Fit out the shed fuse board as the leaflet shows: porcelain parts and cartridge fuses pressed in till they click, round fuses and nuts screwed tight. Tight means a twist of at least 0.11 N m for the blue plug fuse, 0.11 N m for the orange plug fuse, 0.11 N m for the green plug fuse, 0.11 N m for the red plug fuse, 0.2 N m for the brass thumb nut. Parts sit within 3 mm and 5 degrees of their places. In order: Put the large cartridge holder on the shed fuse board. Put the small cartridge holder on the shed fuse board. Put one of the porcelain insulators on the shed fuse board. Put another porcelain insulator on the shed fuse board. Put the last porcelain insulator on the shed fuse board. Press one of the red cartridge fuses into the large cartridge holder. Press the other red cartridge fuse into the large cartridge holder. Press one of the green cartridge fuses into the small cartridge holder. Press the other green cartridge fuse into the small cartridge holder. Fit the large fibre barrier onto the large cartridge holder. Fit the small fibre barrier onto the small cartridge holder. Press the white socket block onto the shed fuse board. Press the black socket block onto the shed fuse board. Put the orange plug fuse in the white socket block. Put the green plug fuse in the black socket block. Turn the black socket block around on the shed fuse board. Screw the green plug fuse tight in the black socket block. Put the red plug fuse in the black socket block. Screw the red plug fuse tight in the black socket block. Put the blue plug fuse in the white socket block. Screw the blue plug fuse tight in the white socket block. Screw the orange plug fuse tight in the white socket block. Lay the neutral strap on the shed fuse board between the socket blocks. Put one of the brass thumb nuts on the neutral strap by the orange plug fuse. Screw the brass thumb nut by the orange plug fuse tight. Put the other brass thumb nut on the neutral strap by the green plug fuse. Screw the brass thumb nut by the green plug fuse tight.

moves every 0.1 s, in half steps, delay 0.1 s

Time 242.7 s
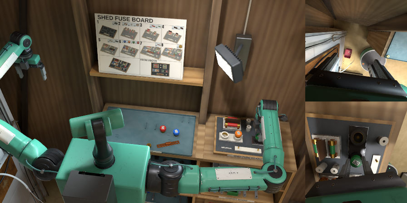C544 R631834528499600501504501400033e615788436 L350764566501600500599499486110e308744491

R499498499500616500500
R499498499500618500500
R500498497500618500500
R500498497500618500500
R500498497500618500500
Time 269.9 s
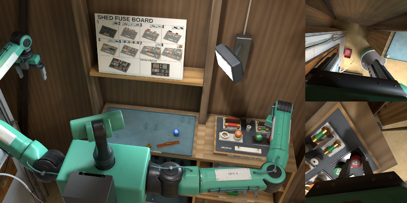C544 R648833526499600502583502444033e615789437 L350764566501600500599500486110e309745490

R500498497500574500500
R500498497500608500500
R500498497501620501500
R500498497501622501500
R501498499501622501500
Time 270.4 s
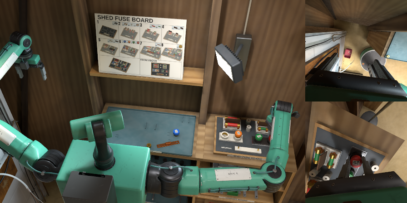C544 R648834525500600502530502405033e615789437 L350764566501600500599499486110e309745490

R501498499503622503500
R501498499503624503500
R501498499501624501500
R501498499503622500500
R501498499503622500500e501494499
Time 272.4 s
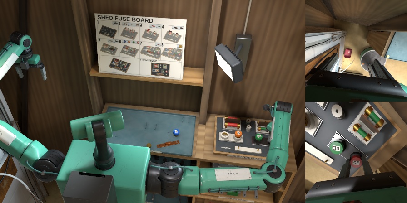C544 R648834526500600502583499556033e615790438 L350764566501600500599499486110e309745491

R500498497501596501500
R500498497501550501500
hold
R500498497500502500500
hold
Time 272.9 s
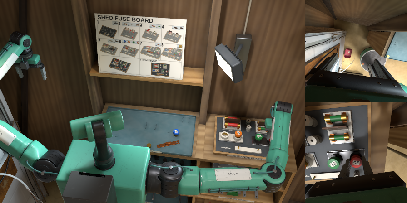C544 R648834526500600502600500493033e615790437 L350764566501600500599499486110e309745491

hold
R499498496500498500510
R499498496500498500509
R499498496500500500500
hold
R499498499500476500500
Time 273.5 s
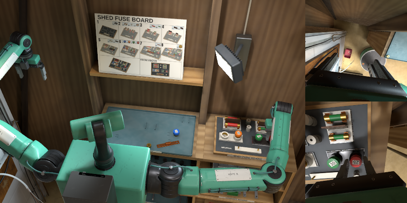C544 R648834525500600502600500493042e615790437 L350764566501600500599500486110e309745491

R499498499500434500500
R499498499500404497500
R499498499500394497500
R499498499500392497500
R497496500500390500500
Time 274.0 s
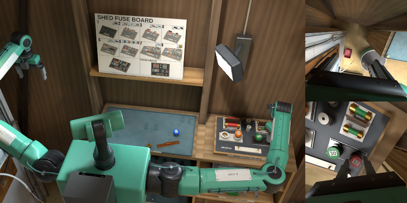C544 R648834525500600502587499550042e615790437 L350764566501600500599500486110e309745491

R499496499499392499500e501494504
R499498499500392497500
R499498499500392497500
R497498497499390499500
R499496499499392499500
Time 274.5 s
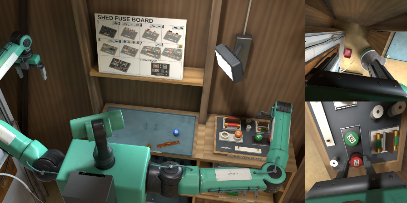C544 R648834525500600502507498600042e615789437 L350764566501600500599500486110e309745491

R499498499500392500500
R499498499501392499500
R499498499501392499500
R500498497500392497500
R499498499499392499500
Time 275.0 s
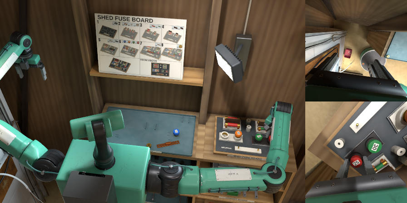C544 R648834525500600503421498561042e615790437 L350764566501600500599500486110e309745491

R499496499499414499500
R499496499500456500500
hold
hold
hold
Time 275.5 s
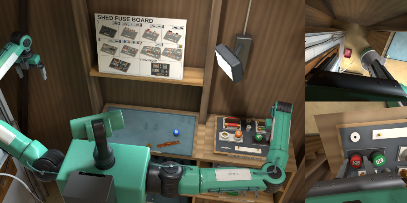C544 R648834525500600502400499507042e615790437 L350764566501600500599500486110e309745491

R499498499500500500460
R499498499500500500460
R499498499501500499466
hold
R499498499500526500500
R499498499500572500500
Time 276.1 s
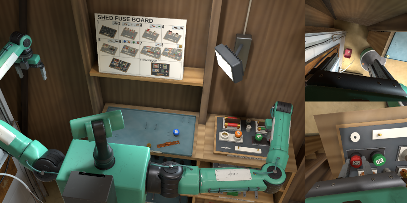C544 R648834525500600503400500507033e615790437 L350764566501600500599500486110e309745491

R499498499501608501500
R499498499501618501500
R499498499501620501500
R499498499503620503500
R499498499503620503500
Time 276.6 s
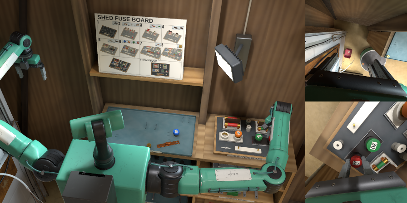C544 R647834525501600502442499581033e615790437 L350764566501600500599499486110e309745491

R499498499503620503500
R499498499503620503500
R499498499503620503500
R499498499504608501500
R499498499503586500500
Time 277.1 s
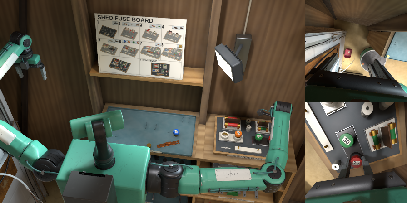C544 R647835526500600501545499589033e614791438 L350764566501600500599500486110e309745491

R497498497503562500500
R497498497503542500500
R497498497501524499500
R497498497501510499500
hold
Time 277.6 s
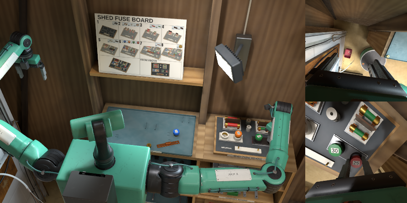C544 R648835526500600502583499555033e615791438 L351764566501600500599500486110e309745491

hold
R499496499500500500500
hold
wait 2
R497496497500500500510
R497496497500500500508
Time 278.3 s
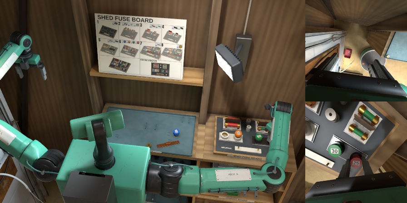C544 R648835526499600502584499555035e614791438 L350764566501600500599500486110e309745491

R499498499
hold
hold
R500498497501500499500
R499492496
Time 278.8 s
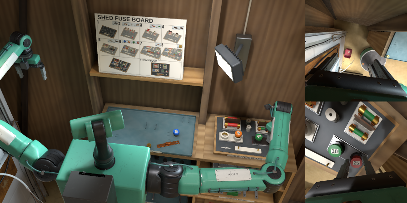C544 R647835526499600502584499555041e614791438 L350764566501600500599500486110e309745491

R499476496
R486462500500494500503
R455458506500482500500
R421464512500468500500
R395476515499460499500
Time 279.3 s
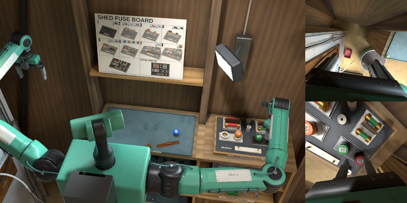C544 R642828526500600503579499561044e615790437 L351764566500600500599500486110e309745491

R380488516499456499500
R373496518499454501500
R373498518499456501503
R373500518499456501500
R373500518499456501500
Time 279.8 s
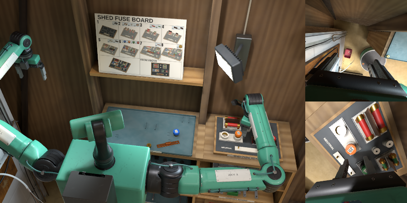C544 R611826531501600501549498587047e614791438 L350764566501600500599500486110e309745491

R371500516499456501500
R371498516499456501500e495508554
R373498518499456501500
R374498519501456501500
R373498518501458501500
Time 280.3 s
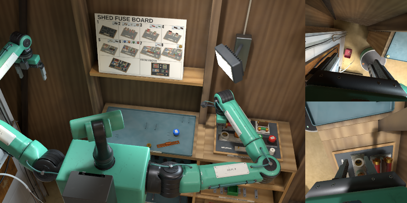C544 R577826536501600501511499599047e613793450 L350764566501600500599499486110e309745491

R377498516499460501500
R384498515499462501500
R390502515499464501500
R395504515499466501500e469494579
R402510513500468500500e468488572
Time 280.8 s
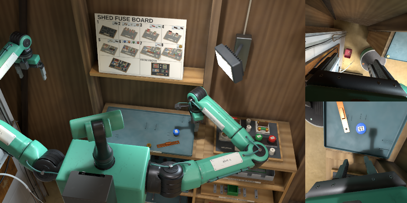C544 R547826540500600500476500597047e607798471 L350764566501600500599499486110e309745491

R417518510501472501500e469500560
R434526507500478503500e473512547
R456528505499484501500
R476522502500488500500
R489512500
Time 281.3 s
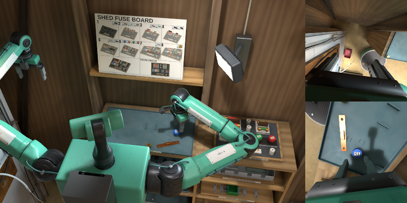C544 R529832543500600499456501590047e600798485 L350764566501600500599499486110e309745491

hold
hold
hold
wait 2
R504498496
hold
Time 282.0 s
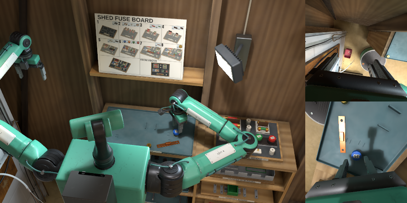C544 R528833543500600500455500589047e599799486 L350764566501600500599499486110e309745491

R503500497
hold
hold
R494504497
R490514499
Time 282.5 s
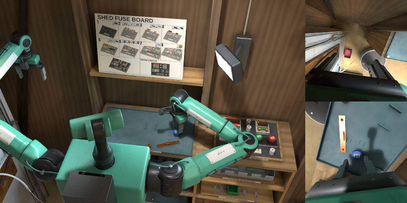C544 R529833543500600500455500589047e600799486 L350764566501600500599499486110e309745491

R490526499
R496532499
R499528499503498500500
R500520497
R500512497500500500500
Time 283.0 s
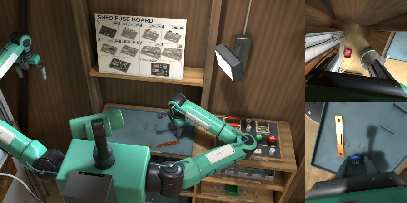C544 R527840543500600501454499589047e599802486 L350764566501600500599499486110e309745491

hold
hold
hold
R501498499501500501460
R501498499501500501460
R501498499500500500461
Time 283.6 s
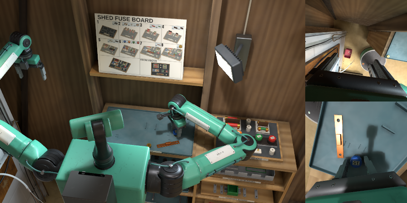C544 R527841543500600500454500589039e599802486 L350764566501600500599499486110e309745491

hold
hold
hold
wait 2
R500480497500496500500
R504460496500488500500
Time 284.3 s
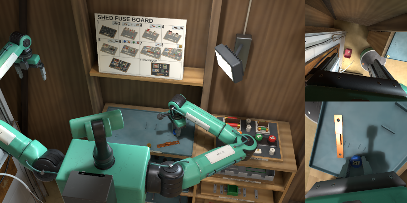C544 R527841543500600500454500589033e599802486 L350764566501600500599499486110e309745491

R516436493501478499500
R532424490501472499500
R561428487500466500500
R585444485500462500500
R593466485501464499500
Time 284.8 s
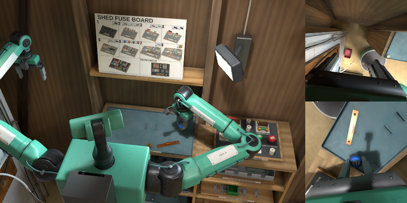C544 R536825541500600501435499576033e602796482 L350764566501600500599499486110e309745491

R588484485501468499500
R581494487500472500500
R579498488500474500500
R589498490499470499500
R600500487499466499500
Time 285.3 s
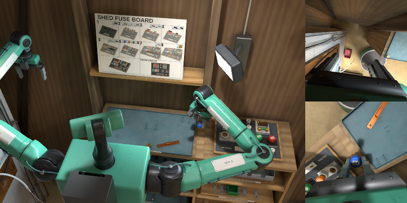C544 R558821538500600502416499555033e609793466 L350764566501600500599499486110e309745491

R609502487500464500500
R609506487500462500500
R595512490500466500500
R575520490500472500500
R548524494501480499500
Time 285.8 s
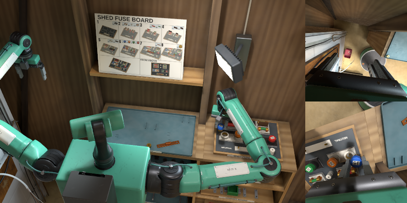C544 R584824535499600501403499526033e613792450 L350764566501600500599499486110e309745491

R527524496501486499500
R510516499500492500500
R501506499500496500500
R499500499
hold
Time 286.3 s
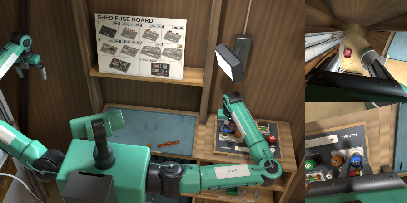C544 R590828535499600501401499517033e614792446 L350764566501600500599499486110e309745491

hold
hold
R499498499
R497496500
hold
R499498499
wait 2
R499508496
R499518493
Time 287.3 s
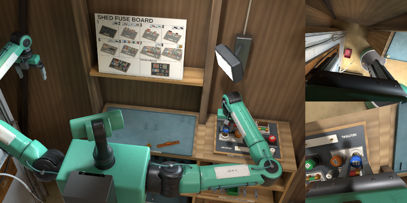C544 R590828535499600501401499517033e614792446 L350764566501600500599499486110e309745491

R499518493499500499500
R499512496
R499508499
R500508500
hold
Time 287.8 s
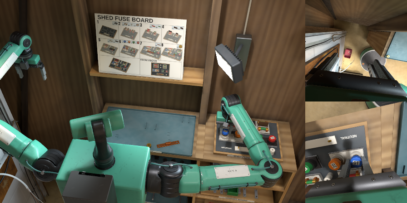C544 R589832535500600501401500517033e614793445 L350764566501600500599499486110e309745491

hold
hold
R500504497501544501500e500494503
R500504497501590501500
R500504497500610500500
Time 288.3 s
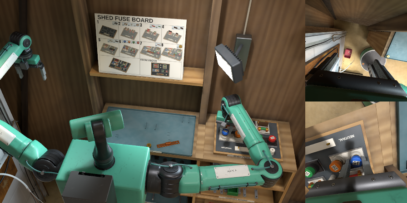C544 R589832535500600501407499536033e614792445 L350764566501600500599499486110e309745491

R500504497500612500500
R500504497501612501500
R500504497501612501500
R500504497501612501500
R500504497501612501500
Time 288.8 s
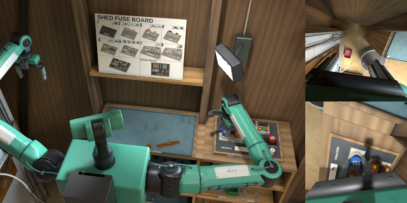C544 R589832535500600501480499598033e614793445 L350764566501600500599499486110e309745491

R500504497501612501500e500498500
R499504496501612501500
R499504496500612500500
R499504496500604500500
R499504496500568500500
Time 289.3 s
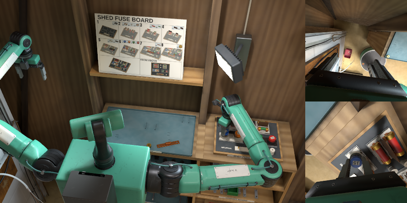C544 R589832535500600501571500570033e614793445 L350764566501600500599499486110e309745491

hold
hold
hold
R500502494500500500510
R500500494500492500509
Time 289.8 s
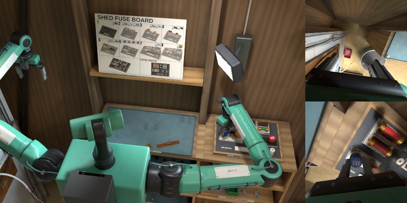C544 R589832535499600501584500554034e614793445 L350764566501600500599499486110e309745491

R500496497500452500500
R499496499500408500500
R499498499500384500500e500494506
R499498499500378500500
R501496499501378499500
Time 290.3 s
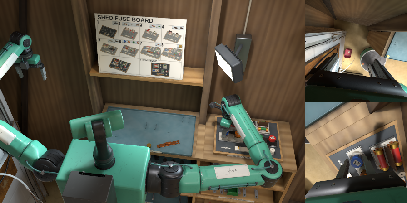C544 R589832534499600500533500594042e614793445 L350764566501600500599499486110e309745491

R500498497500376500500
R500498497500376500500
R499498499500378500500
R499500499501378501500
R499500499500378500500
